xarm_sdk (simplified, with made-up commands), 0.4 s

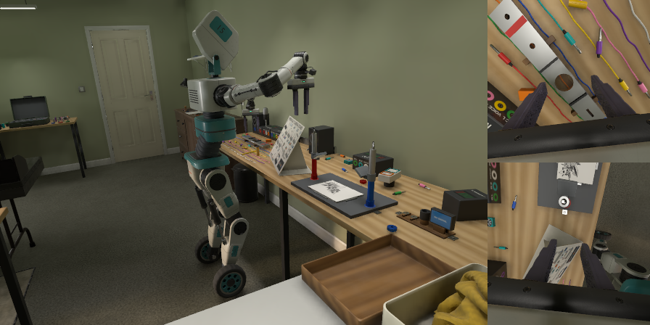R 370 -400 339, 0 0 -100, -100 3 0, 45. L 503 465 97, -1 0 -100, -84 54 1, 84. Base. Camera -539 -1712 576, 38 88 -29, 91 -42 -7
right.set_servo_cartesian([370.1, -399.8, 338.8, 179.9, 0.0, -91.5])
right.set_gripper_position(302)
left.set_servo_cartesian([502.7, 465.2, 96.8, 179.6, 0.0, -122.7])
left.set_gripper_position(556)
base.move(0.0, 0.0, 0.0)

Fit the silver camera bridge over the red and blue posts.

left.set_servo_cartesian([515.5, 471.5, 73.5, 179.8, 0.1, -105.8])
